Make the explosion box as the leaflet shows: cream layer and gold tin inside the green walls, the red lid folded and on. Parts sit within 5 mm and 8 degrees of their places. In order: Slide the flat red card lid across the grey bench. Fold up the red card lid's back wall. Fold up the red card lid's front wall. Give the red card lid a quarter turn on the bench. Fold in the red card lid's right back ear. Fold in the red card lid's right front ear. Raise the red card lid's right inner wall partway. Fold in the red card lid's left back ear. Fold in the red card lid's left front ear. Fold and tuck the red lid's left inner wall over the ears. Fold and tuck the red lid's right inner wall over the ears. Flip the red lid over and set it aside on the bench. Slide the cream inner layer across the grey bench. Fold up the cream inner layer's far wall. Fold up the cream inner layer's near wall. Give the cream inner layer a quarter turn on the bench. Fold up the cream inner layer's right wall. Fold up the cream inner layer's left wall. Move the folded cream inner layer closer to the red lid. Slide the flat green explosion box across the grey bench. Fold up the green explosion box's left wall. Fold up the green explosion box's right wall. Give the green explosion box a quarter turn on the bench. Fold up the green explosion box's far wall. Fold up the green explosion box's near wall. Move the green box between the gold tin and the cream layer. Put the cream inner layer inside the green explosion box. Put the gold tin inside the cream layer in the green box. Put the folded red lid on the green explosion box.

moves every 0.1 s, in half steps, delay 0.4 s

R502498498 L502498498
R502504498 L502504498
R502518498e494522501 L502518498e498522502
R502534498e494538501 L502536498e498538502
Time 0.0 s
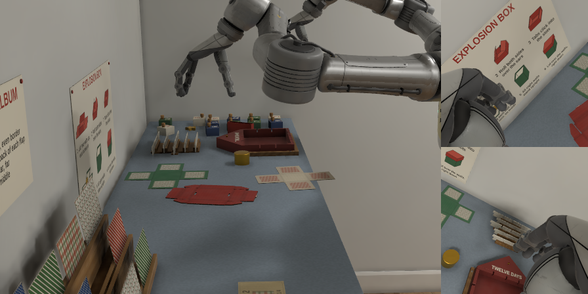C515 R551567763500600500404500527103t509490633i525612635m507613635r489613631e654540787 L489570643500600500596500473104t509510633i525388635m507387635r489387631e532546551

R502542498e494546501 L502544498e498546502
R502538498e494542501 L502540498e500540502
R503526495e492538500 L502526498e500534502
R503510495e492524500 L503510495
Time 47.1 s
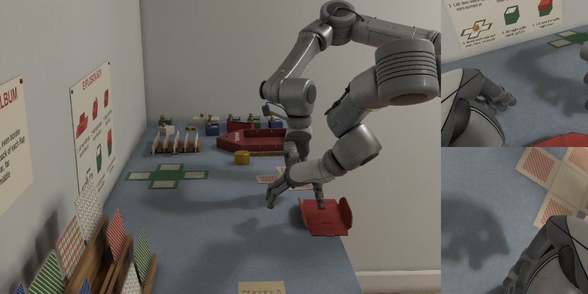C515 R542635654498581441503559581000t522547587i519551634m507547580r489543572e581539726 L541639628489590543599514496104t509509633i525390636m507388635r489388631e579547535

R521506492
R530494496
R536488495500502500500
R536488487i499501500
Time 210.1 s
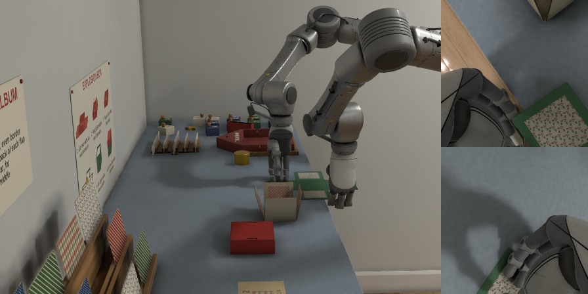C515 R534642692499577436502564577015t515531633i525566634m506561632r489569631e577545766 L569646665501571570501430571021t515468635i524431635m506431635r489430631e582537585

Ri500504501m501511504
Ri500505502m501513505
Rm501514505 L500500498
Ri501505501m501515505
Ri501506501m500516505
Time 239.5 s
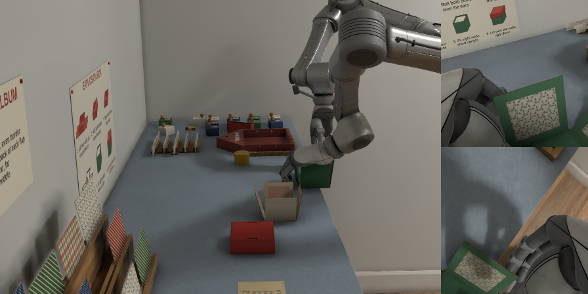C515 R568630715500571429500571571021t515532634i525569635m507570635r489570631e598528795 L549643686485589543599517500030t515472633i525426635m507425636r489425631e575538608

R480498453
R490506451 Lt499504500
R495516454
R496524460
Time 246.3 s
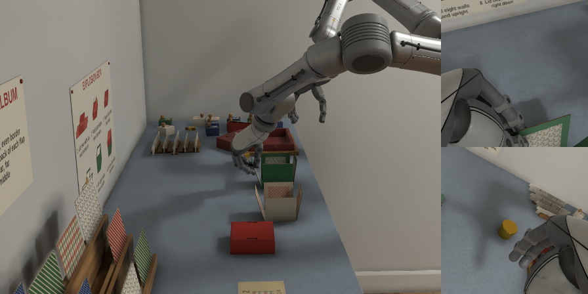C515 R561610736500600500404500527066t512509634i525592635m507592635r488593631e612507794 L517630685523588542597475499000t517459634i524443635m506443635r489448631e576540600

Lt499508500i500491500m500490500r500493499
Lt499506500r500488500
L502496500i501496500r500490500
hold
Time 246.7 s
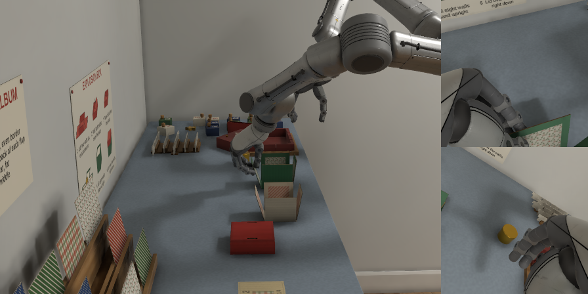C515 R561609736500600500404500526066t512509634i525592635m507592635r488593631e612507794 L517631685523588542597475499005t517461634i524440635m507440635r489445631e576540600

hold
hold
hold
L499490494
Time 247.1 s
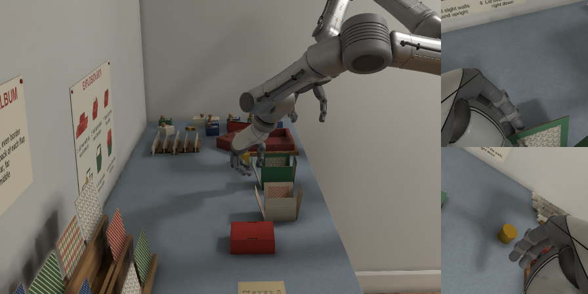C515 R561609736501600500404500527066t512509634i525592635m507592635r488593631e612507794 L517630685523588542597475499018t516467634i525432635m507432635r489432631e576540600

L498480488
L494464483
L492454479
L489446474
L489448467498500500500t500502501i500497501m500497500r500498500
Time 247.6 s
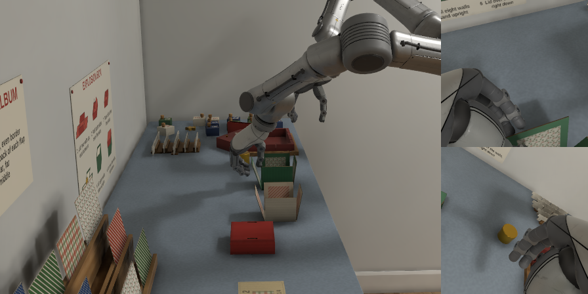C515 R561610736501600500404501527066t512509634i525592635m507592635r488593631e612507794 L516629684523588542597475499019t516467634i525432635m507432635r489431631e576539599

L498468449489502506500e516472478
L507492425480506512500t500502500r500498500e520462478
L514502397471508518500i500499500
L516502378466510521500
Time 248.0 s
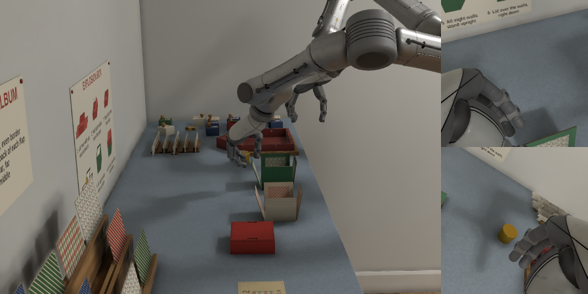C515 R561609736501600500404501527066t512509634i525592635m507592635r488593631e612507794 L514620679523588542597475499019t516467634i525432635m507432635r489431631e579536594

L517504370462510522500
L517510372462510522500e532470465
L514520395469508518500e521488471
L509528425476506513500e508508478
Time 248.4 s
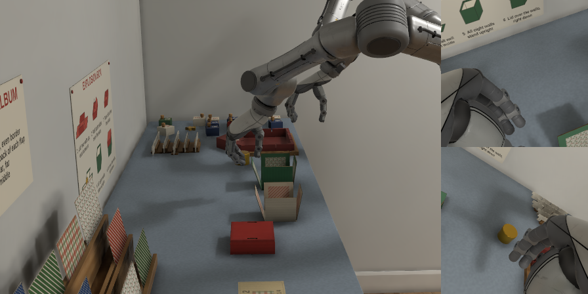C515 R561610736501600500404501527066t512509634i525592635m507592635r488593631e612506794 L515618658513596524599487498024t515469634i525429636m507429636r488429631e585525588

L506522460485504507500
L504510487
hold
hold
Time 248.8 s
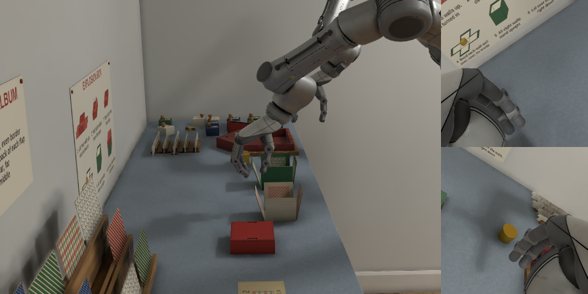C515 R561609736501600500404500527066t512509634i525592635m507592635r488593631e612507794 L517622637502600505600499494024t515469634i525429636m507429636r488429631e591521581

L502516502
L502536502
L502540502
L502530502
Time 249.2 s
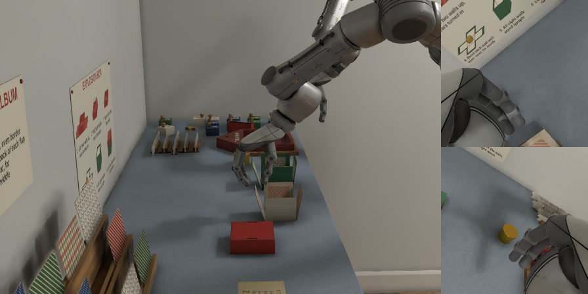C515 R561609736501600500404500527066t512509634i525592635m507592635r488593631e612507794 L517624634500600500600500493024t515469634i525429636m507429636r488429631e591521580

L504516501
Lt500499500i500503500m500502500r500501500
Lt501495501i500506500m500505500r500505500
Li500507500m500505500
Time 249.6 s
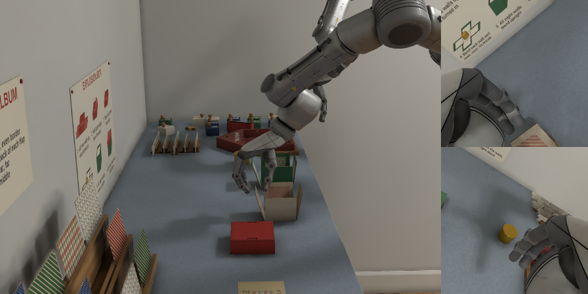C515 R561610736501600500404501527066t512509634i525592635m507592635r488593631e612507794 L517630634500600500600500493024t515469634i525429636m507429636r488429631e588525582

Lt501495500i500507500m500506500r500505500
Lt501494500i500507500m500506500r500505500
L502498500t501494500i500507500m500506500r500505500
Lt501495500i500507500m500506500r500505500
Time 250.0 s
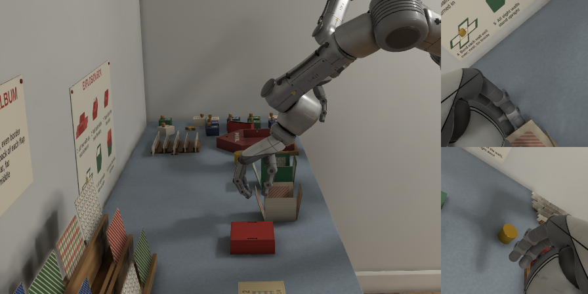C515 R561609736500600500404500527066t512509634i525592635m507592635r488593631e612507794 L517632634500600500600500493018t516467635i525433636m507432636r489432631e588526582

Lt501494499i500505499m500506499r500505500
L502496500t501494500m500505500r500505500
L502486500t501492497i499506498m500501499r500507500
L502472500t502484494i498510496m500502498r500507500
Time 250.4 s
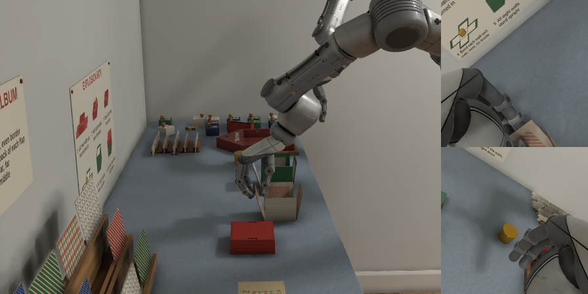C515 R561609736501600500404500527066t512509634i525592635m507592635r488593631e612507794 L517632634500600500600500493003t517460635i525442636m507440636r489438631e588526582

L502442500t502478490i496514494m499504496
L502412500t502479491r500504498
L504390507t502478491i496514494m500504498r500505498
L506388521t502479491m500503499e528454498
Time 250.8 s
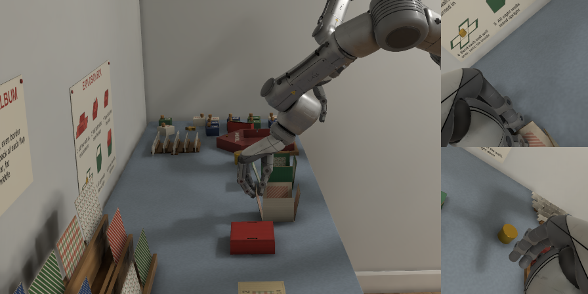C515 R561609736501600500404501527066t512509634i525592635m507592635r488593631e612507794 L517630634500600500600500493000t517458635i526444636m507443635r488444632e588524581

L509414557t502479491r500502499e506460531
L511448594t502479491r501502499e484472564
Re499498494 L511478618t501479491e468484586
R500500502 L513492624t501479492e466490595
